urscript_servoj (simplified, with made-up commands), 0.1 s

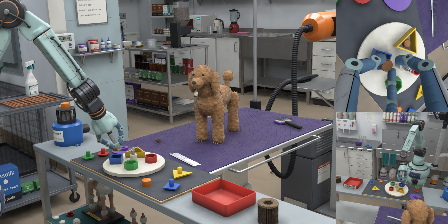R joints 13 19 123 69 20 -42, 488 -36 95, 44 21 -87, 77 -59 24, 22, tips 0 -20 147, 13 8 145, -18 11 147. Torso joints 285. Base. Camera 40 -1560 597, 39 89 -24, 91 -41 -5
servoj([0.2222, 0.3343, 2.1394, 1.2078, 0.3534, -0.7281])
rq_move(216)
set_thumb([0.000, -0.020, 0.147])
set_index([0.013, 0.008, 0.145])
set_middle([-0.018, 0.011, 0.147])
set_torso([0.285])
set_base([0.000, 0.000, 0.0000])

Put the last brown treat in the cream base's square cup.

servoj([0.2184, 0.3624, 2.1451, 1.2961, 0.3411, -0.8206])
rq_move(220)
set_thumb([0.000, -0.018, 0.146])
set_index([0.015, 0.009, 0.146])
set_middle([-0.016, 0.008, 0.146])
